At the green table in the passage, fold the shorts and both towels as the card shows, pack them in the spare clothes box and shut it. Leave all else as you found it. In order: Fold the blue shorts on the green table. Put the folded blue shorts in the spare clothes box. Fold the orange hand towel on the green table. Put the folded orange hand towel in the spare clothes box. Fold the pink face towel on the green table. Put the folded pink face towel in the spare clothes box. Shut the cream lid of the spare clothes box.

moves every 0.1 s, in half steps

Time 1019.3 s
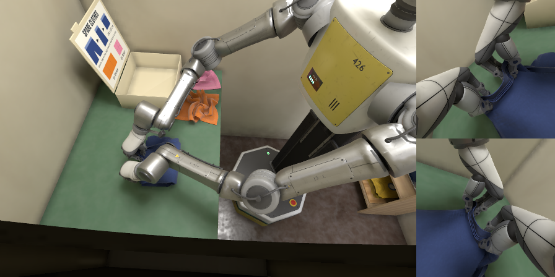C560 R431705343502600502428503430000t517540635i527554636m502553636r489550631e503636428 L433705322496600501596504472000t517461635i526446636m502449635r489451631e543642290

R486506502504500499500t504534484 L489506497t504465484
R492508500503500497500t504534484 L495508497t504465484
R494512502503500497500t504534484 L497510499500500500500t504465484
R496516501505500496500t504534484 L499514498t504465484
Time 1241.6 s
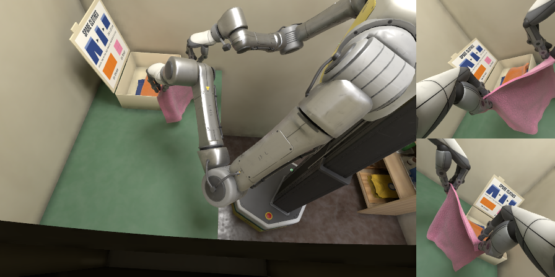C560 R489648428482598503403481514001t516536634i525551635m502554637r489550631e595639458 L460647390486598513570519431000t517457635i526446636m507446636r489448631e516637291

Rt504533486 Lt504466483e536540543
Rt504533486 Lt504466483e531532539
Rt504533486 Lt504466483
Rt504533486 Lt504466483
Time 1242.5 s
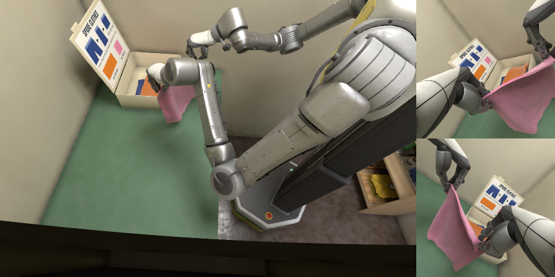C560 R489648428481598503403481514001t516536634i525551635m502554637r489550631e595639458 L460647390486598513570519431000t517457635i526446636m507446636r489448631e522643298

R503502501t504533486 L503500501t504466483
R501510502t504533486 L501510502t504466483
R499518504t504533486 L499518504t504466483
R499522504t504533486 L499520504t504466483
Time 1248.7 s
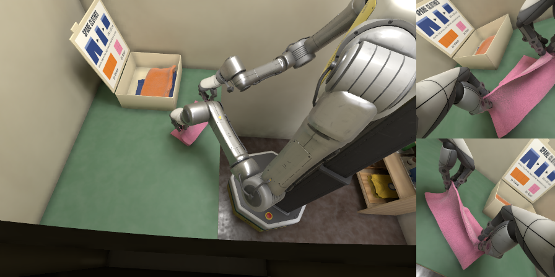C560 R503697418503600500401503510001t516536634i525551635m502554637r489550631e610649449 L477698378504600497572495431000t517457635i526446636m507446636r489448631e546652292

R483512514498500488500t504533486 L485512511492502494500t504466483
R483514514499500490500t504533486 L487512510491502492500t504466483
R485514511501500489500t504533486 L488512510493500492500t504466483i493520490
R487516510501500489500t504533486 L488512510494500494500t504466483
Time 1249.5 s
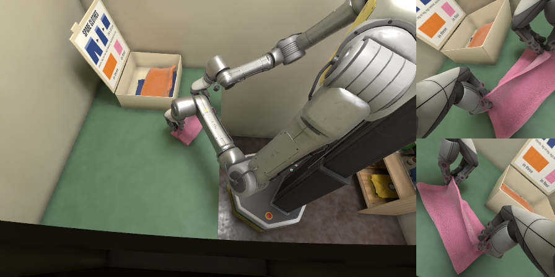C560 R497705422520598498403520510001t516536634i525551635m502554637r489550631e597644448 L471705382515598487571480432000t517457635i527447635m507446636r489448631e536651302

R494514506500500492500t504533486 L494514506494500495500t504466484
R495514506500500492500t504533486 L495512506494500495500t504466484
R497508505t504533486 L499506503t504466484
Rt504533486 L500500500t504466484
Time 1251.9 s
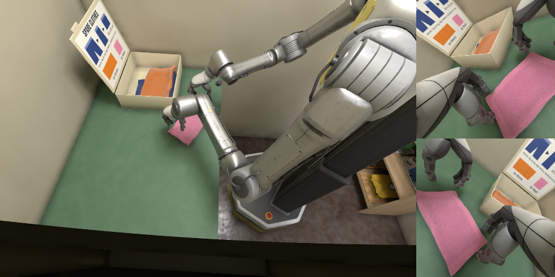C560 R496696424511599499401511510049t513518634i525583635m507583635r489583631e599644451 L471696381508599493572489431048t513482634i525417635m506417635r489416631e537650298

R510470497502500512500 L511470496509500508500
R509474495501500510500 L513474496507500508500
R508478493500500508500 L514476498507500508500
R509480495500500508500 L514480498506500506500
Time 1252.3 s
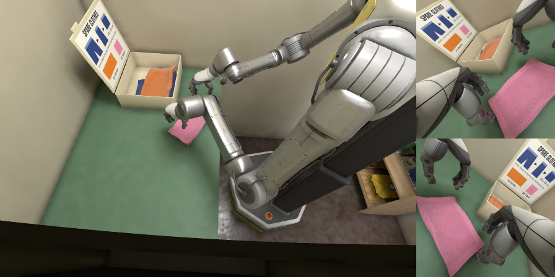C560 R497691422503600500401503510049t513518634i525583635m507583635r489583631e603646452 L473691380502600498572498431048t513482634i525417635m506417635r489416631e541651294

R509482495500498508500 L512484498506500505500
R508490498500500506500 L510490499503500503500
R504496499 L506496500
R502498499500500500500
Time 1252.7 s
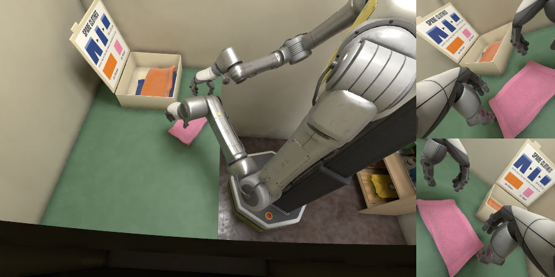C560 R498689422500600500401500510049t513518634i525583635m507583635r489583631e605647452 L474689380500600500572500431048t513482634i525417635m506417635r489416631e544651292

hold
hold
B497497507
R503498501 B491491521
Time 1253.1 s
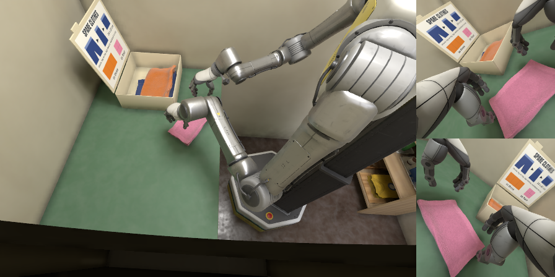C560 R498689420500600500400500509049t513518634i525583635m507583635r489583631e605646452 L474689378500600500573500432048t513482634i525417635m506417635r489416631e545651292

B485485537
B481480551
B477475561
B474472567
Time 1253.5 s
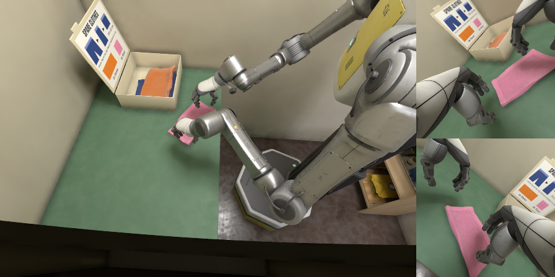C560 R502689403500600500400500492049t513518634i525583635m507583635r489583631e603647452 L486689357500600500583500444048t513482634i525417635m506417635r489416631e566651284

B473471569
B475472566
B477475560
B481480549
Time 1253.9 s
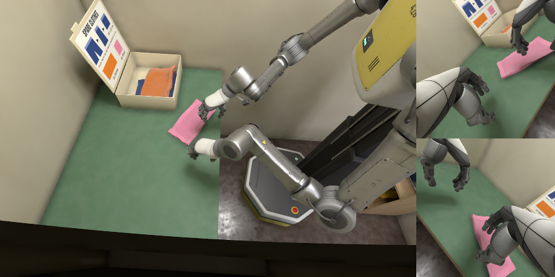C560 R511689384500600500404500473049t513518634i525583635m507583635r489583631e600646450 L504689336500600500592500462048t513482634i525417635m506417635r489416631e597651280

B486486536
B492492521
hold
hold
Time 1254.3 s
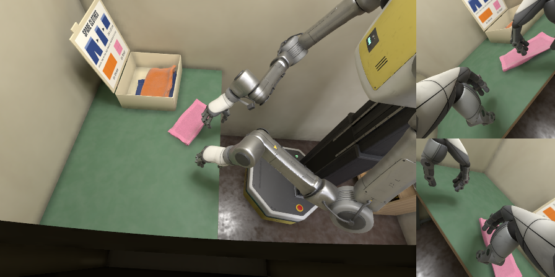C560 R514689379500600500405500468049t513518634i525583635m507583635r489583631e599646450 L509689330500600500594500467048t513482634i525417635m506417635r489416631e609651279

hold
hold
hold
hold
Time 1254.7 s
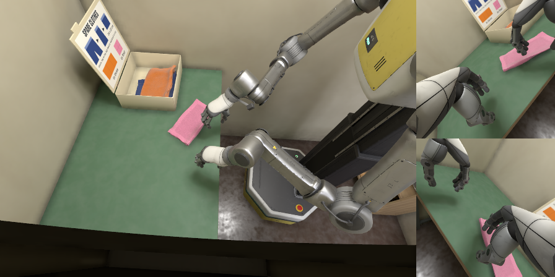C560 R514689378500600500405500468049t513518634i525583635m507583635r489583631e599646450 L509689330500600500594500466048t513482634i525417635m506417635r489416631e609651279

hold
L501498502
hold
hold
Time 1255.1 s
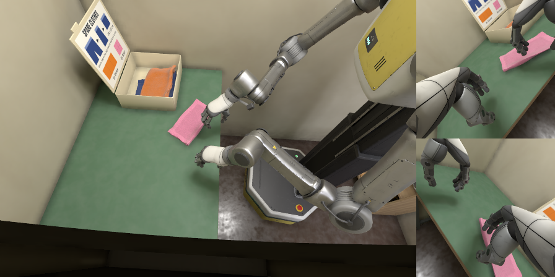C560 R514689378500600500405500468049t513518634i525583635m507583635r489583631e599646450 L509689330500600500594500466048t513482634i525417635m506417635r489416631e609651279

R496498508500496500500t499497500i500503500m500503500r500504500
R488498514500492500500t499494500i500507500m500507500r500507500
R484500517498492501500t498491500i500510500m500510500r500510500
R483500518498492501500t498489500i500511500m500511500r500511500
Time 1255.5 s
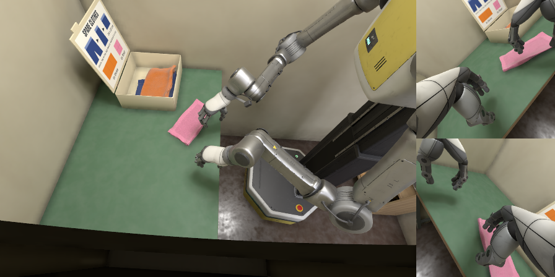C560 R511689381500600500407500464063t512511634i525591636m507591635r489592631e597645452 L509689330500600500594500466048t513482634i525417635m506417635r489416631e609651279

R483502520501490502500t498489500i500511500m500511500r500511500
R483502518501488502500t498490500i500509500m500510500r500510500
R483502518498488501500i500506500
R481504521498490501500
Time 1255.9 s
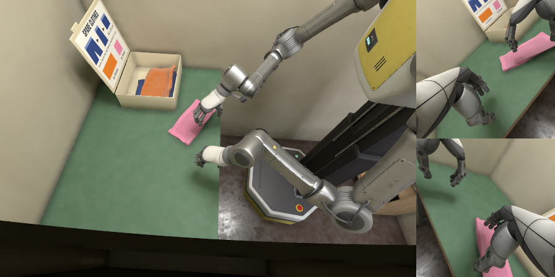C560 R506690385500600500410499456086t510500634i525602636m507602635r489603632e594642456 L509689330500600500594500466048t513482634i525417635m506417635r489416631e609651279

R479504521501488502500
R481506521501488502500
R481508521498488501500
R481508519498488501500
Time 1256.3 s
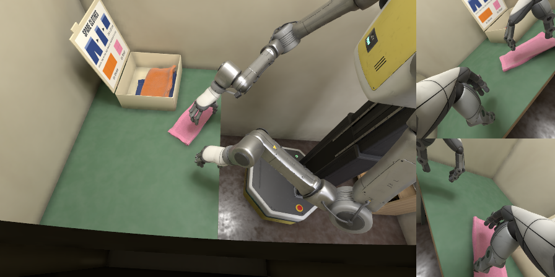C560 R501692389499600499415499448087t510500634i525602636m507603635r489603632e590638460 L509689330500600500594500466048t513482634i525417635m506417635r489416631e609651279

R479508519500488500500
R479508521501486502500
R481510521499486503500
R481510519498488501500
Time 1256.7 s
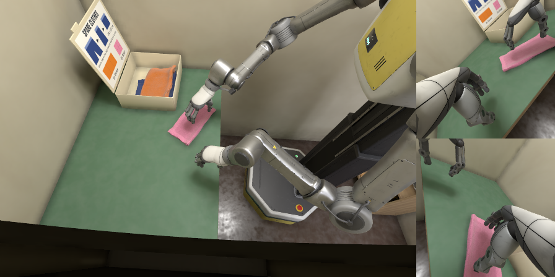C560 R496695393498600499421498439087t510500634i525602636m507603635r489603632e586634463 L509689330500600500594500466048t513482634i525417635m506417635r489416631e609651279

R481510519500488500500
R479512519500490500500
R479514519498490501500
R478516517498490501500
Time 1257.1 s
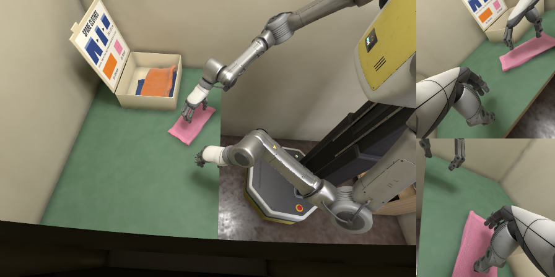C560 R491698397499600498426498433087t510500634i525602636m507603635r489603632e581630464 L509689330500600500594500466048t513482634i525417635m506417635r489416631e609651279

R481518519500492500500
R482518516501492502500
R485520513501492502500
R489520512500492500500
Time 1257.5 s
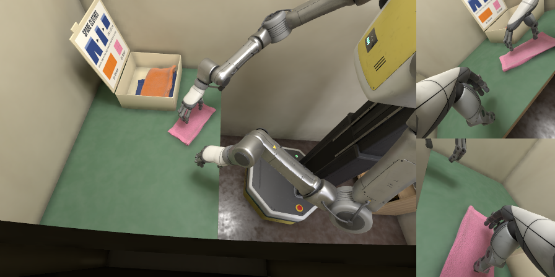C560 R487703400498600499431498428087t510500634i525602636m507603635r489603632e577627462 L509689330500600500594500466048t513482634i525417635m506417635r489416631e609651279

R494520508500492500500
R497520505500492500500
R499518503
R503518501500498500500
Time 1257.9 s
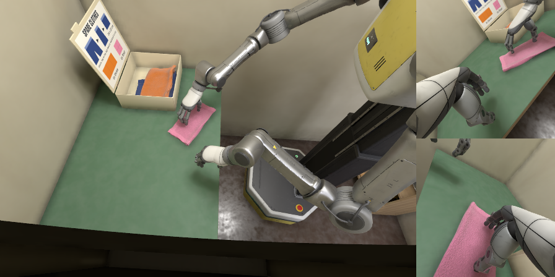C560 R486708401499600498434498425087t510500634i525602636m507603635r489603632e574625460 L509689330500600500594500466048t513482634i525417635m506417635r489416631e609651279

R503520501
R503520501
R504516501
R504512499
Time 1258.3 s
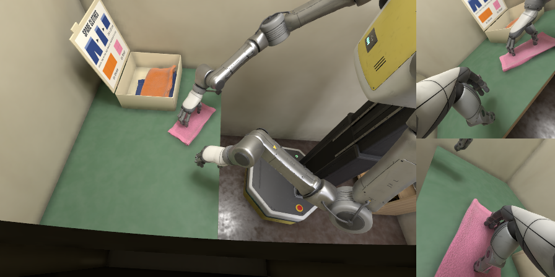C560 R486712401499600498434498425087t510500634i525602636m507603635r489603632e574626457 L509689330500600500594500466048t513482634i525417635m506417635r489416631e609651279

R502508499
R503504501
hold
Rm499500500
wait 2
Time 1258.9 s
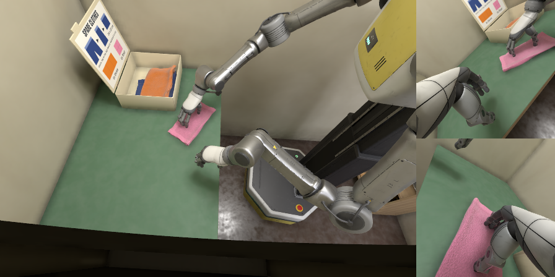C560 R486713401499600498434498425087t510499634i525602636m506603635r489603632e574626455 L509689330500600500594500466048t513482634i525417635m506417635r489416631e609651279

R504500501500504500500
R506500500500510500500
R508500500500512500500t500501500
R510500499500514500500
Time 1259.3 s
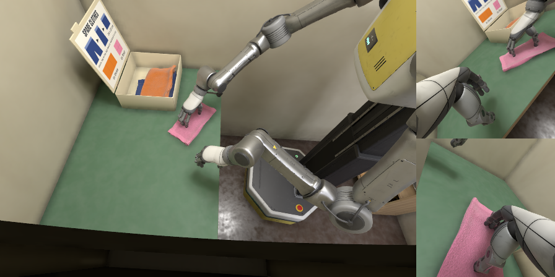C560 R487713401499600499429498429087t510500634i525603636m506603635r489603632e576628456 L509689330500600500594500466048t513482634i525417635m506417635r489416631e609651279

R510500499500514500500e513512500
R510500499500514500500m500499500e512512498
R510500499500514500500i501499499m500498500
R510500499500516500500
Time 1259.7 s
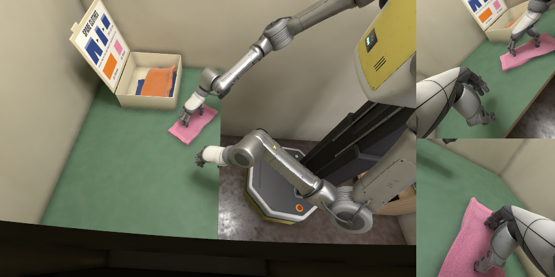C560 R488713400499600499422498437086t510500634i525602635m506603635r489603632e579631456 L509689330500600500594500466048t513482634i525417635m506417635r489416631e609651279

R510500499500516500500
R510502497500516500500
R510500497500518500500i500500501m500498500
R512500498500518500500
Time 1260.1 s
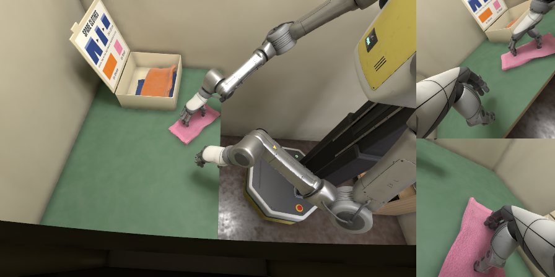C560 R490713400499600499415498447086t510500634i525602635m506603635r489603632e584636454 L509689330500600500594500466048t513482634i525417635m506417635r489416631e609651279

R512502498500518500500t500499500i499500501
R510502499500518500500
R510500497500518500500
R512500498500518500500
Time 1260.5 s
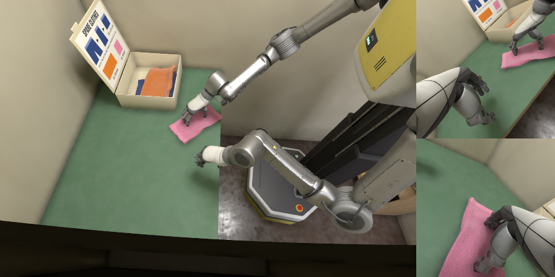C560 R491713399499600499409498459087t510499634i525603636m506603635r489603632e589640451 L509689330500600500594500466048t513482634i525417635m506417635r489416631e609651279

R512500498500518500500
R510502499500520500500
R510502499503520501500
R512502498502520499500
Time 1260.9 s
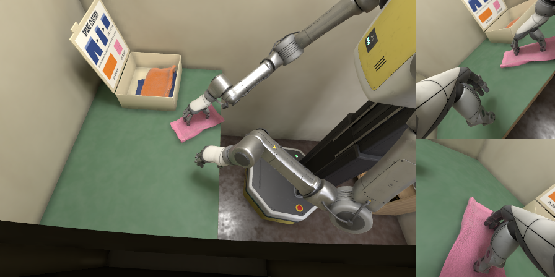C560 R493713399498600500404498472087t510500634i525603636m507603635r489603632e593643447 L509689330500600500594500466048t513482634i525417635m506417635r489416631e609651279

R511500496500518500500
R510500499500518500500
R510500499500518500500
R510500499500520500500
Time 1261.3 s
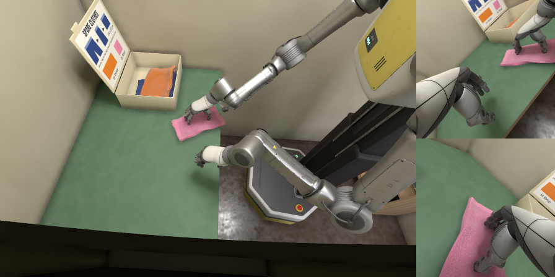C560 R494713398498600500401498485087t510500634i525602636m507602635r489603632e596646443 L509689330500600500594500466048t513482634i525417635m506417635r489416631e609651279

R510502499500518500500i500499500m500498501
R512502498500518500500i500499499
R510500499500518500500
R510502499500516500500
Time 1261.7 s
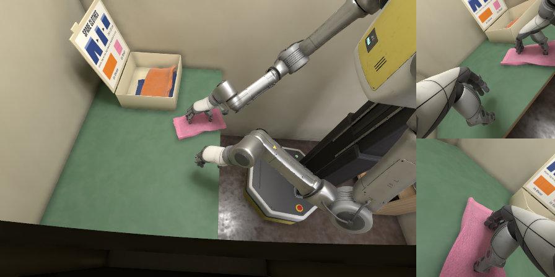C560 R496713398498600500400498497086t510500634i525602635m507602636r489603632e599648439 L509689330500600500594500466048t513482634i525417635m506417635r489416631e609651279

R510502499500516500500
R510500499500516500500
R510502499500516500500i500500501m499499500
R510502499500516500500
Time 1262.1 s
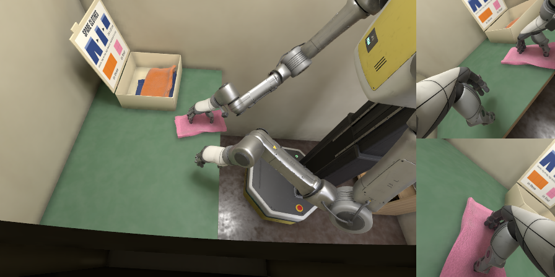C560 R497713397498600500400498507086t510500634i525602635m507602636r489603632e601649435 L509689330500600500594500466048t513482634i525417635m506417635r489416631e609651279

R510502499502514499500
R508502500502514499500m500498499
R508502500500514500500m500498499e497500490
R509500501500512500500e498500492
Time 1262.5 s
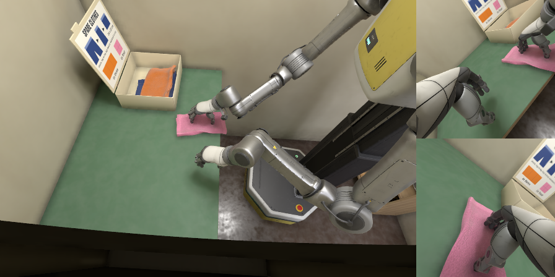C560 R498713397498600500401498517086t510500634i525602636m506602635r489603632e602650432 L509689330500600500594500466048t513482634i525417635m506417635r489416631e609651279

hold
hold
R503502501500502500500
hold
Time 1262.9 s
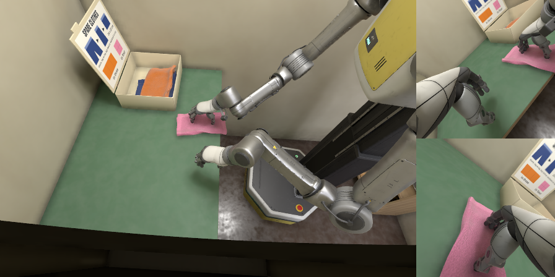C560 R499713397498600501402498520086t510500634i525602636m507602635r489603632e603650431 L509689330500600500594500466048t513482634i525417635m506417635r489416631e609651279

R503500501m500499501
hold
R506500500498504501500m499500501
R508500500498506501500
R511502501500506500500
R513502500500506500500m500499500
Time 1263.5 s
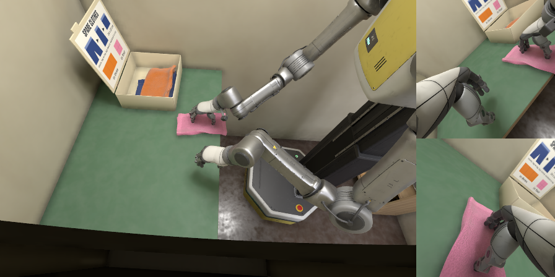C560 R500713397498600501403498523086t510500634i525602636m506603636r489603632e604650431 L509689330500600500594500466048t513482634i525417635m506417635r489416631e609651279

R515502500499506498500
R513502500499506498500
R509500501500504500500t500498499
hold
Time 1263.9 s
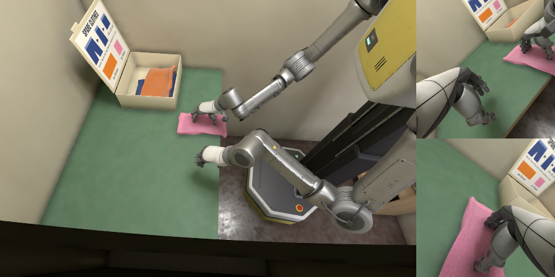C560 R501713396498600500403498526086t510501634i525603636m506603636r489603632e605651430 L509689330500600500594500466048t513482634i525417635m506417635r489416631e609651279

R503502501t500497499
Rm500498500
R503498501i500499499
R507482502501500502500t500498500
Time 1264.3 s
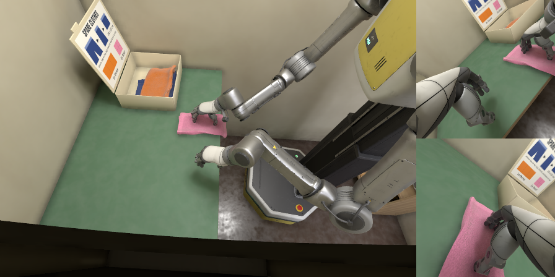C560 R501713396498600501403498526087t510499633i525602635m506603635r489603632e605651430 L509689330500600500594500466048t513482634i525417635m506417635r489416631e609651279

R513468502502498506500e507504523
R521464502502496512500t500500501e515506541
R531470499503496516500t500502501i500501501m500501500e528510537
R542476500503494518500
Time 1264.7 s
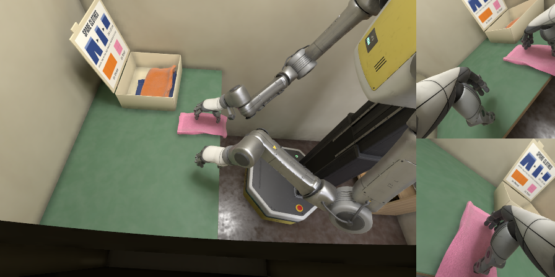C560 R505707396490599502403490524087t510498634i525602635m506601636r489603632e610653436 L509689330500600500594500466048t513482634i525417635m506417635r489416631e609651279

R547480498504492520500
R552486498505492522500
R552490498505492524500
R548496500503494524500
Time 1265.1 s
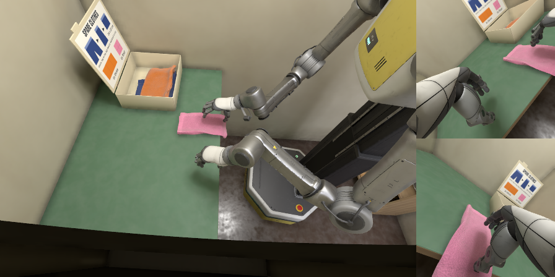C560 R515703396474596505405474518087t510499634i525603636m506602636r489603632e623656442 L509689330500600500594500466048t513482634i525417635m506417635r489416631e609651279

R547502496503492524500
R546506498503492524500e546504527
R543506497502492527500
R541508498502492527500
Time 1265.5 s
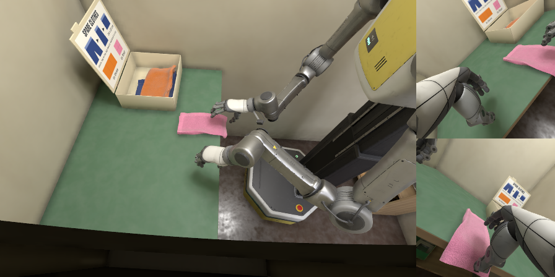C560 R524703395456590506411456512087t510500634i525602636m506602636r489603632e634658447 L509689330500600500594500466048t513482634i525417635m506417635r489416631e608651279

R539512498504492526500
R535514498503492524500
R533518498501492525500
R529522499501492525500
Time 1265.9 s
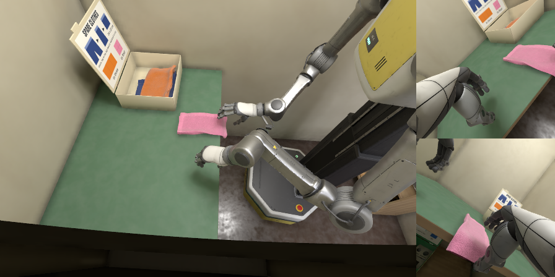C560 R530706395442581505419442506087t510500634i525602636m506602636r489603632e639657452 L509689330500600500594500466048t513482634i525417635m506417635r489416631e608651279

R525524500501492523500
R517526501500494521500
R513528500500494521500
R506528500500496521500
